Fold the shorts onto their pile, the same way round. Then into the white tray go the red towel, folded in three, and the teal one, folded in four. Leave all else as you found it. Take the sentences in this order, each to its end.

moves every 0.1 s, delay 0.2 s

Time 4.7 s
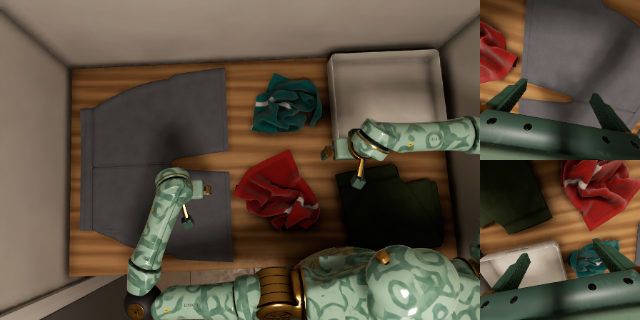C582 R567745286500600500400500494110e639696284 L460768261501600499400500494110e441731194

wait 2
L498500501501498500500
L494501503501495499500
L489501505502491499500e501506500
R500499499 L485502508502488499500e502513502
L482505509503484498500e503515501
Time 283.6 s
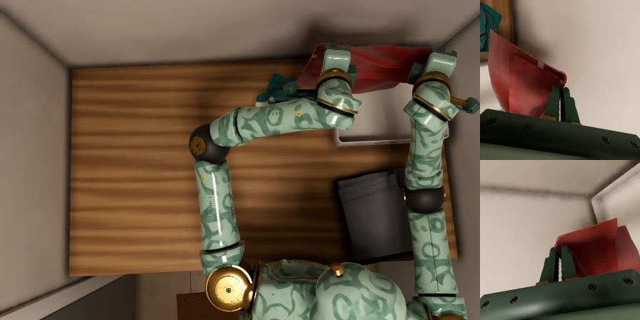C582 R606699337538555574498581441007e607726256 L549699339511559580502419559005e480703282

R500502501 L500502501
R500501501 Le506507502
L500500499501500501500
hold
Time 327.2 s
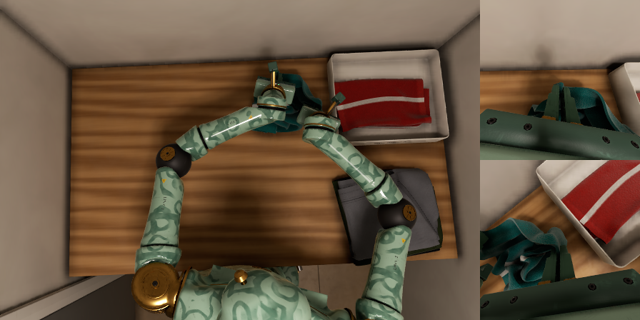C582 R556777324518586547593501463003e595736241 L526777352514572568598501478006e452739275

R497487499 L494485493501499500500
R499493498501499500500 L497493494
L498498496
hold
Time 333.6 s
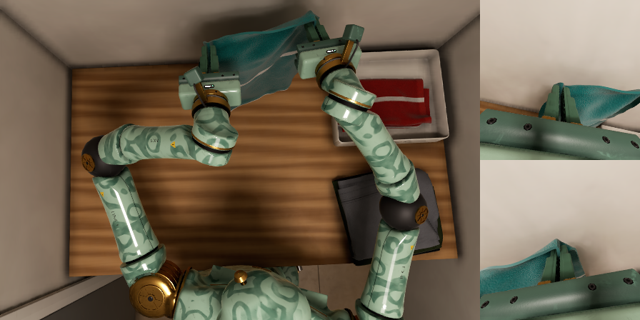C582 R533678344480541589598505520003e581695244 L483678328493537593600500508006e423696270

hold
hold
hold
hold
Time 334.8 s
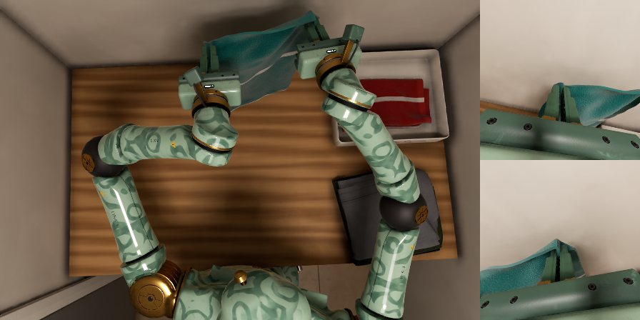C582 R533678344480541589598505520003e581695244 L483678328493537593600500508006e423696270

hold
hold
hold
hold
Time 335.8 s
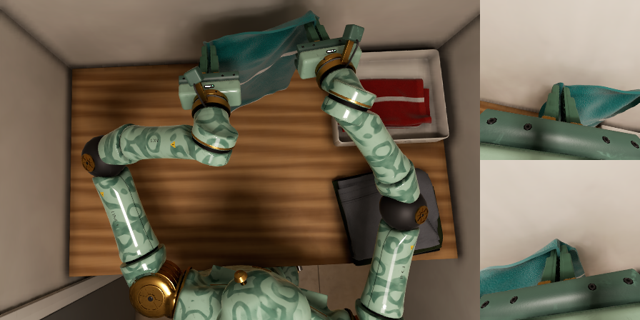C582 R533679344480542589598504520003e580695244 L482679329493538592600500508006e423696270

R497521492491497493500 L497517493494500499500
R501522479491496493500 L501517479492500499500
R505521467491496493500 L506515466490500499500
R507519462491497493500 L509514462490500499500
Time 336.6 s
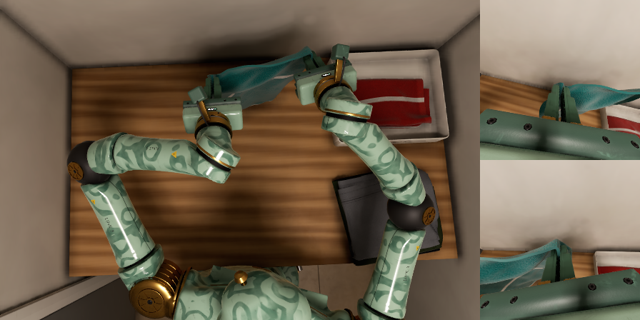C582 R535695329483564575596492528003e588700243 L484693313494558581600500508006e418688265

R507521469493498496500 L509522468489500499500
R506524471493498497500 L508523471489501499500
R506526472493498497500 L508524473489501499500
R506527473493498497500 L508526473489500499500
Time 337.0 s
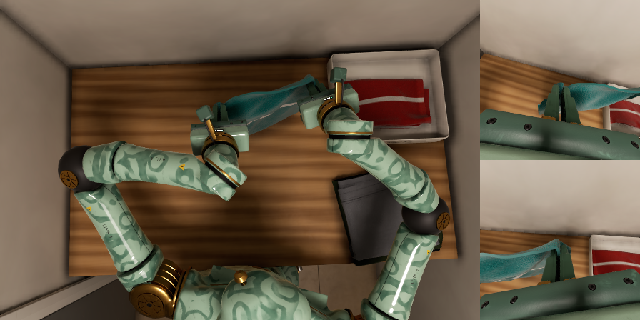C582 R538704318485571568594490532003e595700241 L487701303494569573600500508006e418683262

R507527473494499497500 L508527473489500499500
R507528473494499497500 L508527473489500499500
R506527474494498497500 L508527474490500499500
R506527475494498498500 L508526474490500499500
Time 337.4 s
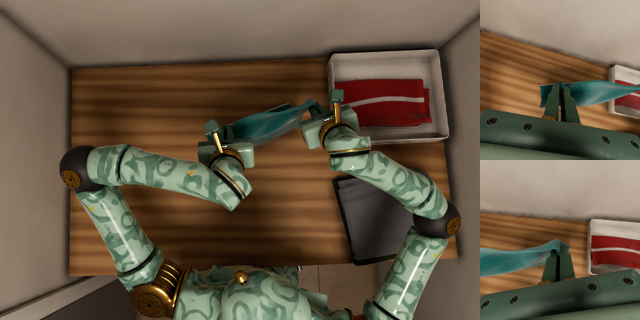C582 R541717307487578561593488535003e604705238 L490714291495580559600500508006e420681262

R506527474494498498500 L508527473489501499500
R506527474493498497500 L508527474489501499500
R506527474493499497500 L508527474489500498500
R506527474493499498500 L508526474489500498500e513527517
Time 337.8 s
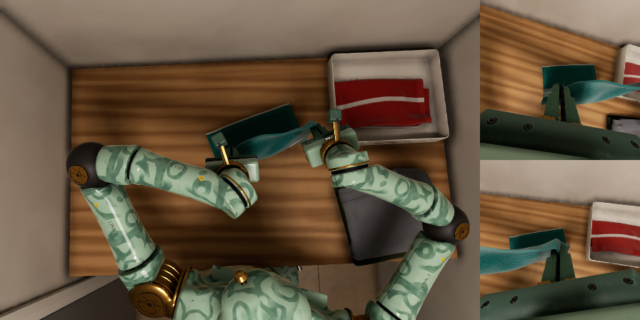C582 R544728297488584553592488539003e610708235 L493726281496588547600501508006e423683264

R506526474494498498500 L508526474489500499500e511527517
R507527475493498498500 L508527474489500499500e511528516
R506526475493499498500 L508526474490500499500
R505524477494499498500 L508525477491500499500
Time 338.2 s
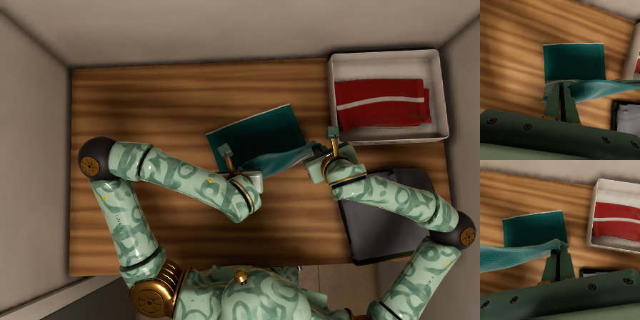C582 R547739288490588546590489541003e614711233 L496736272497594534600500508006e425687267

R505522479495498498500 L507521479491500499500
R504516484496498498500 L506516483493501499500
R502511488497499499500 L504511488495500499500
R500505493 L502506493
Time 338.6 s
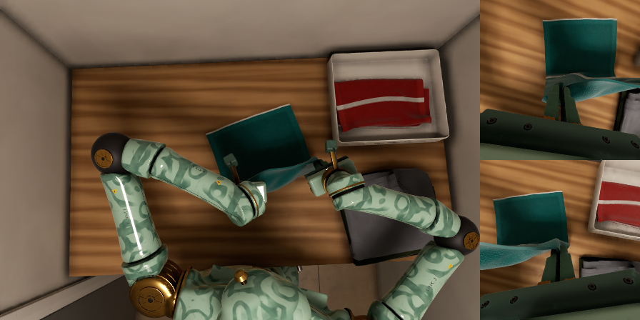C582 R550749279491592538589490544003e619715229 L499747263498598521600500508006e430694272

R499502497
hold
hold
hold
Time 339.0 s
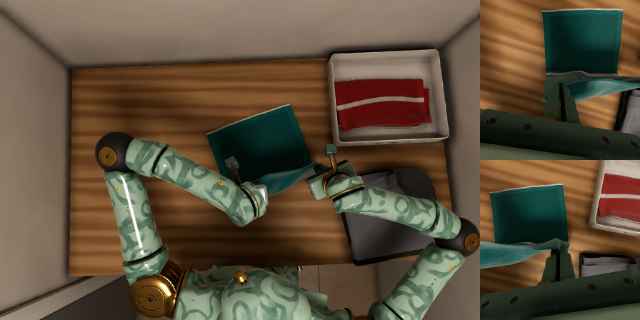C582 R550751278492593536589491544003e619716229 L499748262498598519600500508006e431695272

hold
R498498498 L501499497
R497498498 L502498496
hold
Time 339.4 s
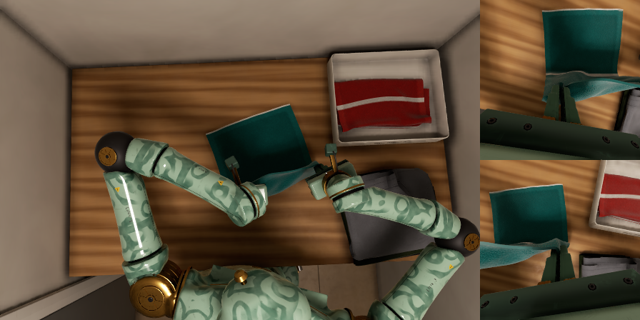C582 R550751278492593537589491544003e619716229 L499748262498598519600500508006e431695272

hold
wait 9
R497501502 L499501502501500500500
R495503507 L497503507502499500500
R493506513501499500500 L494506513504497500500
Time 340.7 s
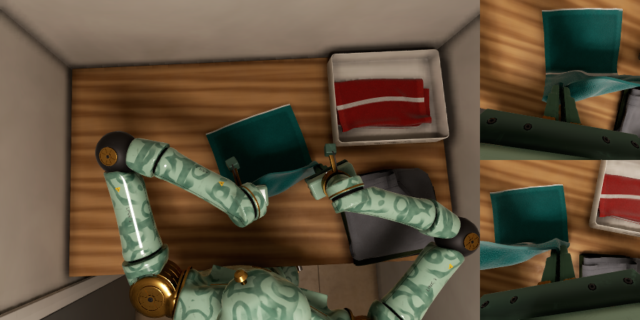C582 R550751278492593537589491544003e619716229 L499748262498598520600500508006e431695272

R492508519501498500500 L491509517506496500500
R490510522501498500500 L490511520507495500500
R489512523501498500500 L490513522507494500500
R489514523502498500500 L490515523508495500500
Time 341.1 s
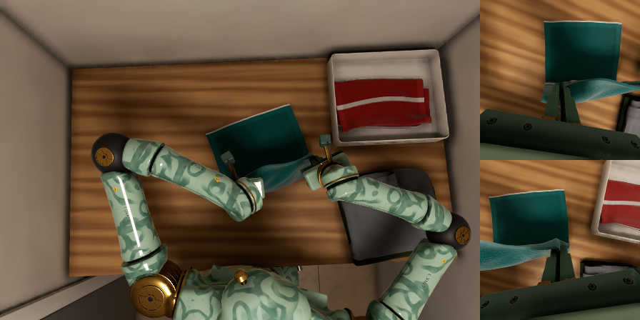C582 R547754285491593537588490546003e616719232 L497751268497597525599500513006e428697272

R490515523502498501500 L490516523508495500500
R491517522502498501500 L490517522507495500500
R492518521502498500500 L490518522507495500500
R492519520502498500500 L491520521507495500500
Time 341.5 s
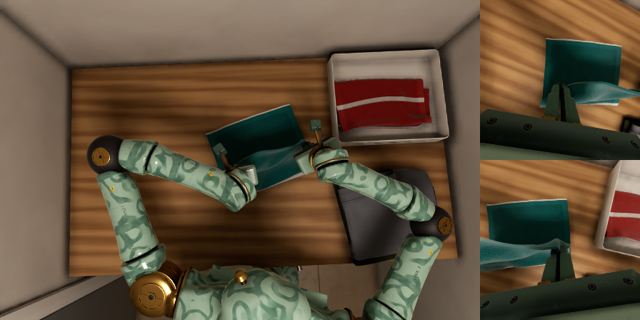C582 R543760295490592538587490548003e610725236 L492758279495594535598498520006e423703272

R492519519501498500500 L491521520507495500500
R493519518501498500500 L492521519507495500500
R493519517502498500500 L492521518506496500500e499533500
R493521516 L492522516506496501500
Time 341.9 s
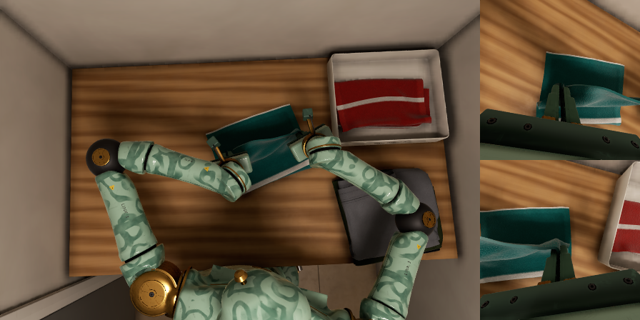C582 R540768304489592538586489550003e604732238 L488766289492590543596496527006e420711272

R493522515501498501500 L492523515506496501500
R494522515 L493524515505497501500
R494522514501499500500 L493525515505497501500
R494522513501499500500 L493525514505496500500
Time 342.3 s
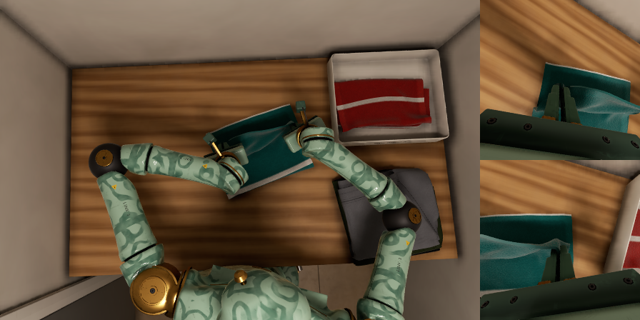C582 R538777312488591539584489552003e598738239 L485776297488586550595494532006e418721271

R495522512 L493525513505496500500
R496522511501499500500 L494524511505497501500
R496520508501499500500 L495522509504498501500
R497514505 L497517506503498500500
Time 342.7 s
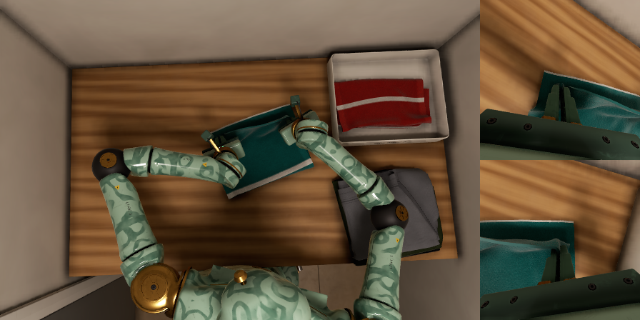C582 R536787319487591539584489553003e592743240 L482787304485582555593493537006e416729270

R498510502501499500500 L498512503503498500500
R499505500 L499506500
hold
hold
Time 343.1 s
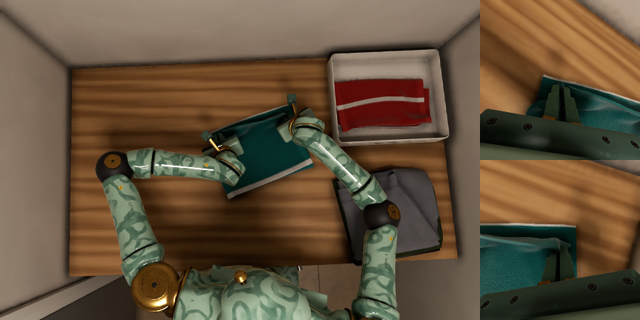C582 R535793322487591540583488554003e588745241 L481793307483580558592492539006e417734269

hold
hold
hold
R501500497
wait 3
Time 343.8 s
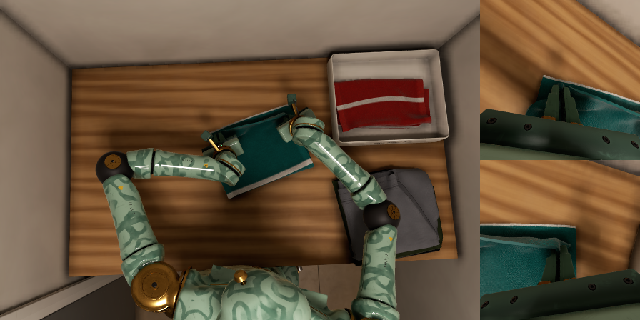C582 R535794322487591540583488554003e588746240 L481793307483580558592491539006e417735269

R500502499501500501500 L499504499
R500505500502500501500 L498508501501499500500
R501507500502500501500 L497511502
R500506499502500500500 L497511502501499501500
R500503498502500500500
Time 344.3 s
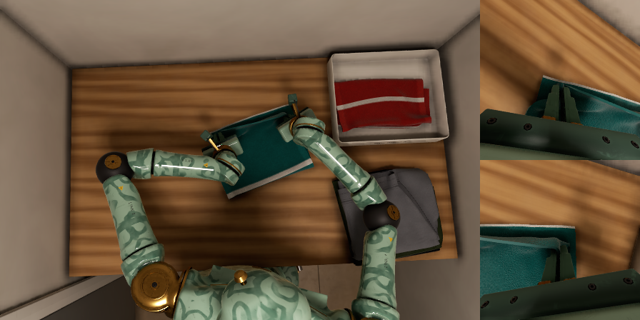C582 R535795323486590541583488554003e588747240 L480795308483579558592491539006e417735268

L499502498
hold
hold
R500500497
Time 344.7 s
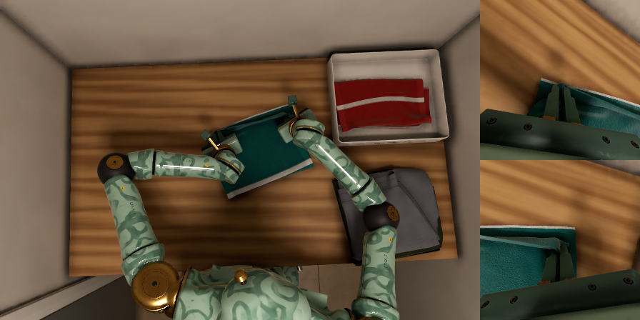C582 R535796323486589543583487554003e589748239 L480798309482579559591491540006e417737268

hold
R500500497 L499501498500499500500
R500500497
hold
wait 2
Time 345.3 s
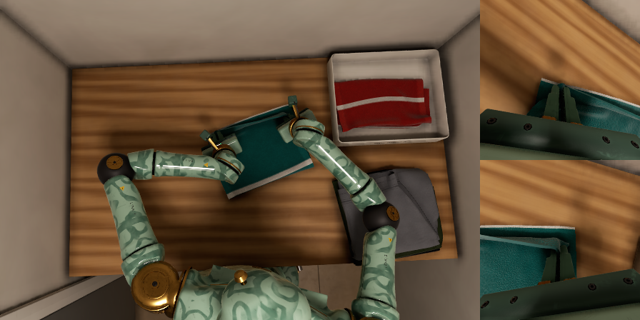C582 R535797323486589543583487554003e588748239 L479798309482579559591491540006e417737268

R500499497500500500510 L500501497500500500496
R500499497500500500505 L500501497500500500497
R500499497500500500503 L499500497500500500512
hold
R500499497
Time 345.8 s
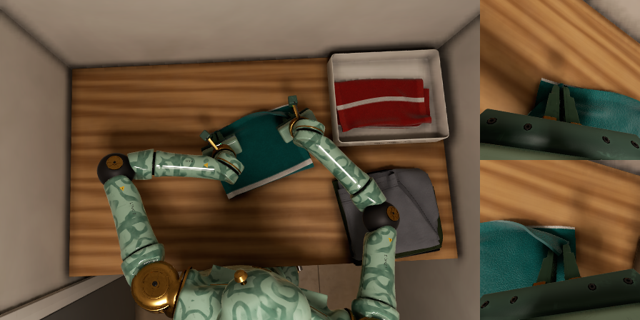C582 R535797323486589543583487554008e589748239 L479798309482579559591491540015e416737268

hold
R501499496499501500508 L500500498499500500508
R501498495499502501500 L500500497
R501495494498504502504 L500497496498500500504
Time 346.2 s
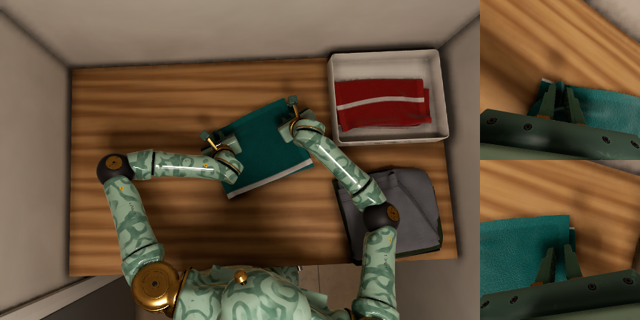C582 R535797323486589543583487554017e589748239 L479798309482579559591491540016e416737268

R502491492497506502500 L501494495496500499500
R502486489497507502505 L502489495495501499505
R502482486497507502500 L502486495495501499500
R503482486497506502500 L502486494496500499500
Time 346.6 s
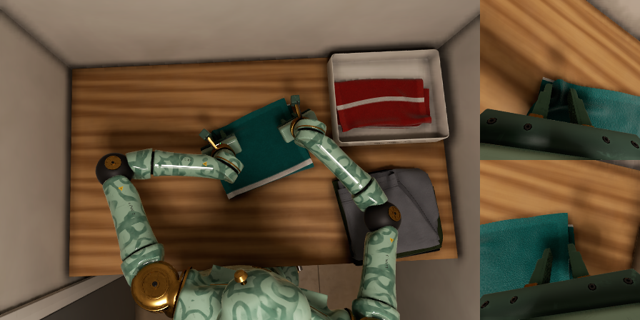C582 R536794322486590541587491548034e590747239 L479796309483582555591492540033e416735268

R503486488497505502500 L502489495497500499500
R501491492 L502493496
R500496495
L500499498500500500503
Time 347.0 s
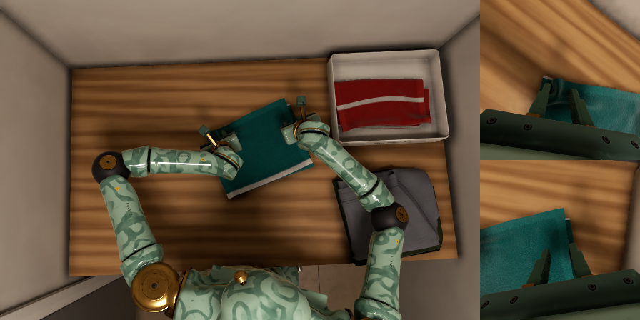C582 R537788317487591539591495541034e593745239 L480792307484585551591493540033e415732268

hold
hold
L500500497
hold
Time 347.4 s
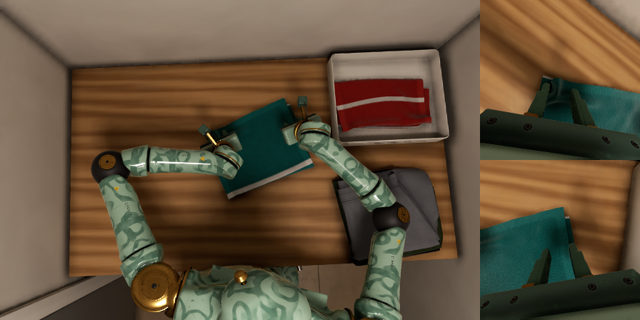C582 R538787317487591539591496541034e593744239 L480791307485585551592493540036e415732268

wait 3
R499499498
R499498497
R499498497
hold
hold
R496502504501500501504 L499501498500500501500
R492505511503500502508 L499502498500500502500
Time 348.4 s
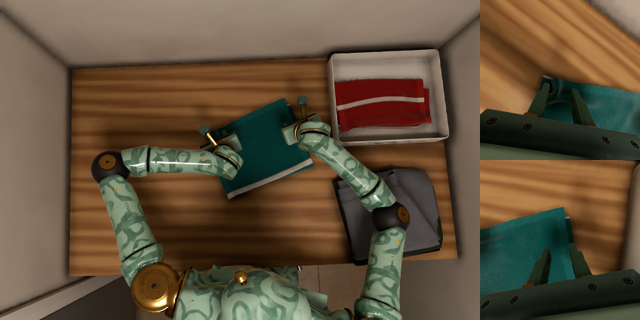C582 R537787317487591539591496541034e593744239 L480791307485585551592493540036e415732268

R487509519505500503500 L499503499500499503500
R485511524506499504505 L499504499501499503500
R485511524507499505500 L498505500501499503500
R487511521508499506504 L497507500501499503500
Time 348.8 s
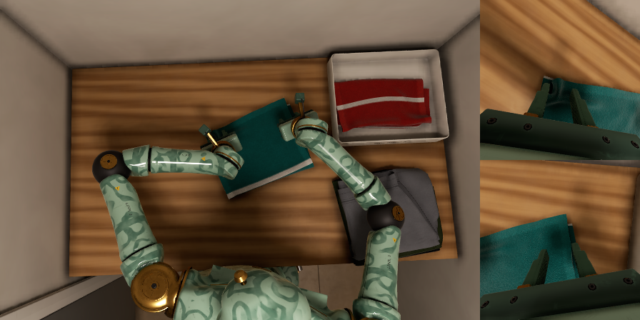C582 R533790324484589543591497541047e587746241 L480792307482584551591496540036e417732269

R489511516508499506500 L498507499501499503500
R492510512507499505500 L499507499501499503500
R493509508505499503500 L499507500
R494510504 L498508500
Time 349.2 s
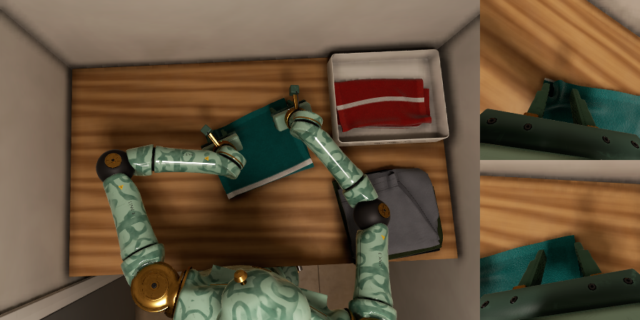C582 R528795333476583551591500542051e581749241 L479794308478583552591499541036e418734270

R495509501501499500500 L498509500
R496508499 L498509500
R497506497 L500508500
R497503495 L500506499
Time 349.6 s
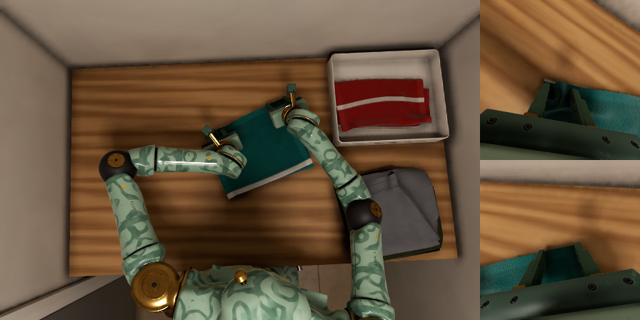C582 R526799337475581553590500543051e577749241 L478797309477582552591500542036e419735269

R497499494501499501500
hold
R496497493 L500501498500500501500
hold
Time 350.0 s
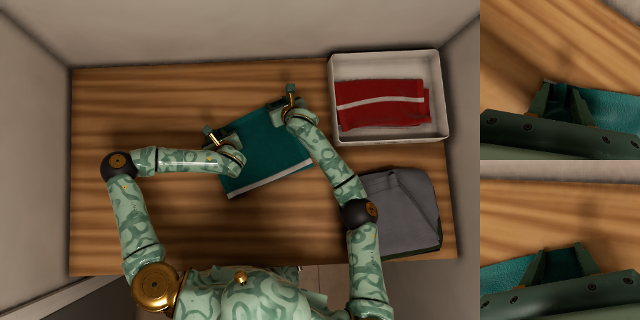C582 R526802338475581553590500543050e575750241 L478800310477582552591499542036e419736269

hold
R495498493500498500493 L500500498500500500496
R494498492500498500490 L500500498500500500490
R493498492500498500490 L500500498500500500496
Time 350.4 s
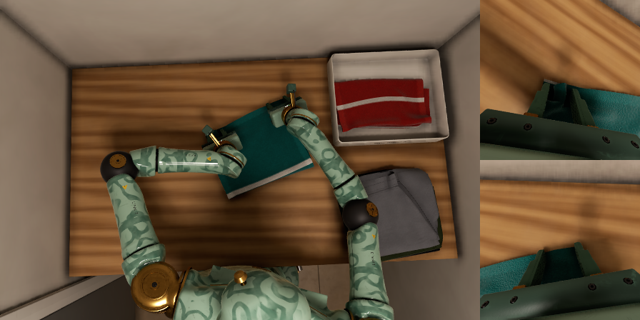C582 R527802338475581553590501543050e576750241 L478800310476582552591500541036e419736269

R492498492501498500490 L500501498500500500497
R491498492
R491498491500498500493 L500501499500500500497
R490498491
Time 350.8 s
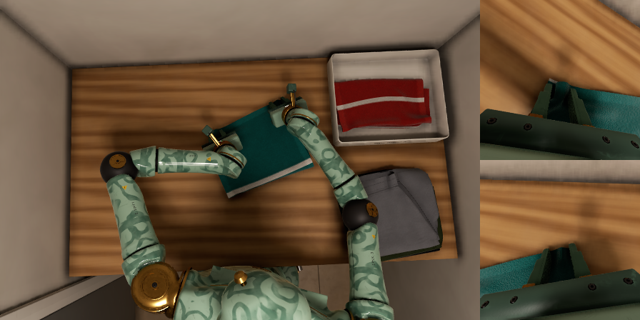C582 R527802338475581553591500542032e576750241 L478800310477582553591499541024e419736269

R490498492500498501494 L500500498499500501496
L500500498
R491498492501497500492 L500501499500500500496
R490498491 L500501499
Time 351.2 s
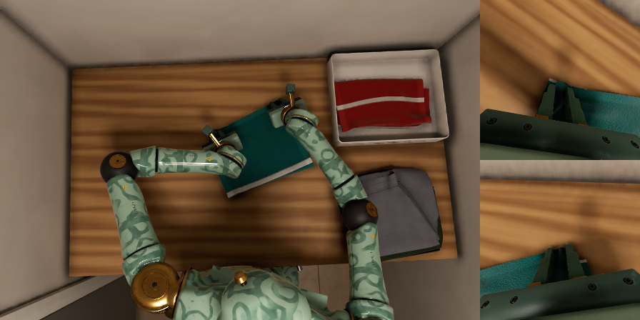C582 R526802338475581553591500542021e575750241 L479800310477582552591500541018e419736269

R490498491500498500493 L500501498500499500493
R489499491500498501493 L500500498500499501493
L500500498500500501495
R490499491500498500500 L500501498
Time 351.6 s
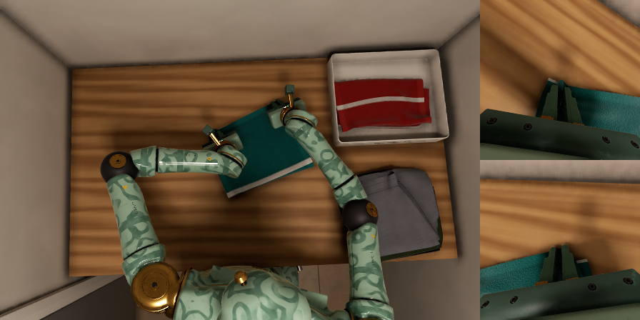C582 R526802337475581553591500542008e575750241 L479800310477582553591499541009e419737269

hold
hold
hold
R493495490 L500498496499500500500
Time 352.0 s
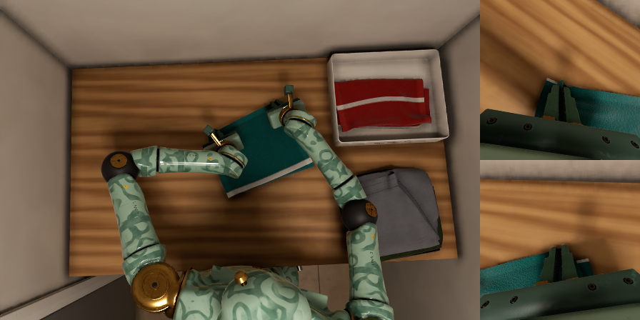C582 R525802337476581554591500542008e575750241 L479799310477582553591499541006e419737269

R495492487499498500500 L501494494
R499485484499499500500 L503488491498501500500
R502478481499500500500 L505483488498502499500
R505474478499500500500 L507480485497503499500
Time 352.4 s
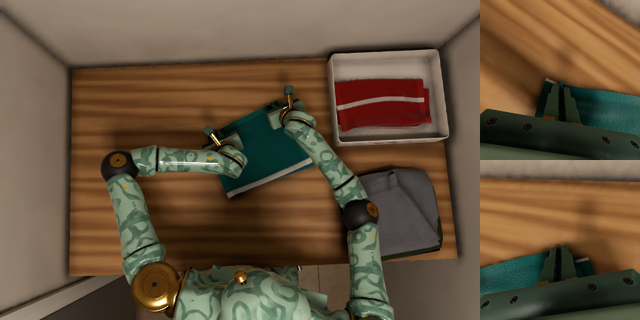C582 R525801335476582553591500542006e578751241 L479798309477582552591500541006e419735270

R507474476498501499500 L507479483497503499500
R509476476 L508478482496503499500
R509476476497501499500 L508477480495503498500
R510476476497501499500 L509477479495503498500
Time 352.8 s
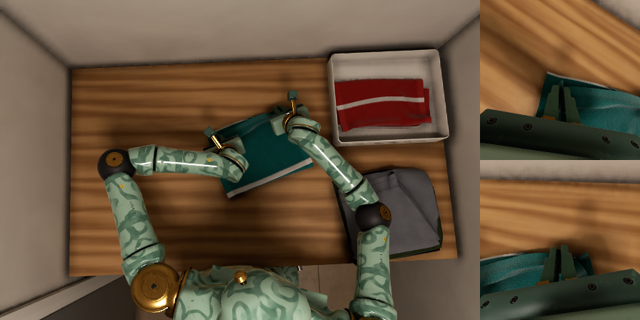C582 R527792329477582552591500541006e585750240 L481791304480584550593500537006e419731270

R510476476497501499500 L508478479496503499500
R510477475497501499500 L509478479496503499500
R510477474497501498500 L510479478495503498500
R509478474497501498500 L510479477495503498500
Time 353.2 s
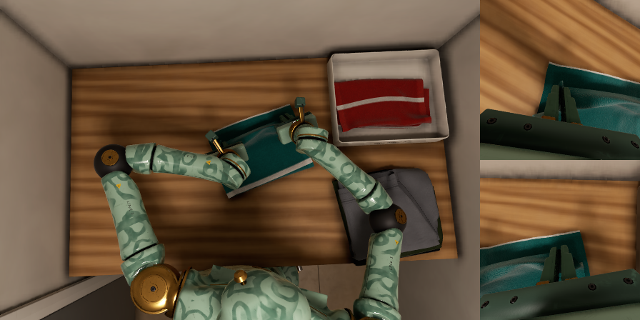C582 R532781318478584550592500539006e596746238 L485780296485588545595500532006e420722272

R509478474497501499500 L510478477495503498500
R510478474497501499500 L510478477495503499500
R510478473497501499500 L510479477495503499500
R509479473497501499500 L510480476495503499500
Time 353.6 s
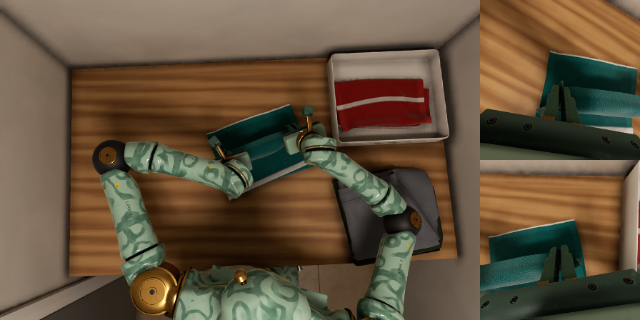C582 R536772308481586547593500538006e603741236 L489771287489591539596500528006e422714273

R509478473497501499500 L510480475495503498500
R510479473497500499500 L510481476495503498500
R510479472497501499500 L510480475495503498500
R509480472497501499500 L510481475495503499500
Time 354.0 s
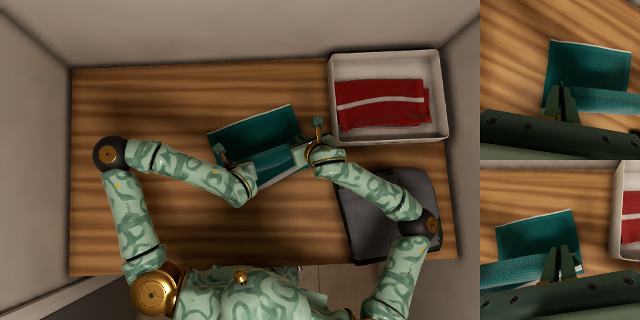C582 R541763298482588544593500537006e610734234 L492762278492594533597500524006e425706273

R509480472498501499500 L510481475495503499500
R509481474498501499500 L510483476495503499500
R508484477498501499500 L509485478495502499500
R505488482498500499500 L507489483496502499500
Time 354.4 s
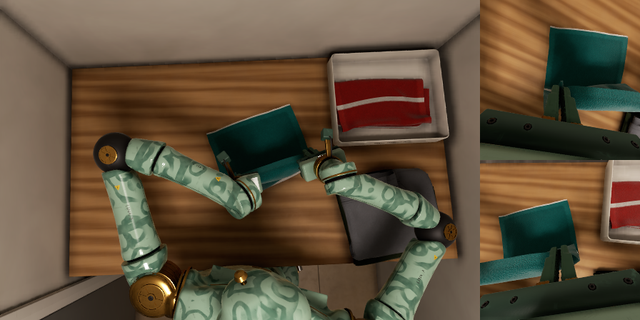C582 R544756288484589542593500536006e615728232 L495755270494596528598500521006e428699273

R503492487498500499500 L505492488
R501495492 L503496493499501499500
hold
hold
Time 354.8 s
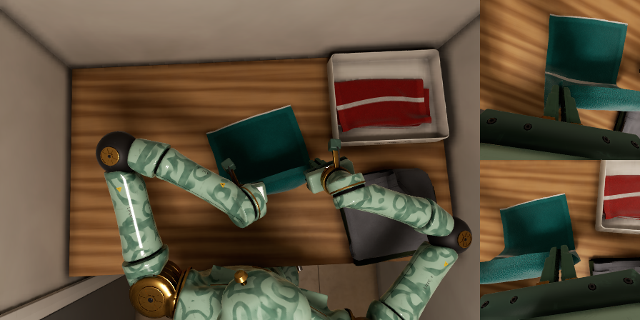C582 R547751281485590540594500535006e618721229 L498751263495597523598500519006e432694272

L500500498
hold
hold
R498499498 L501499497
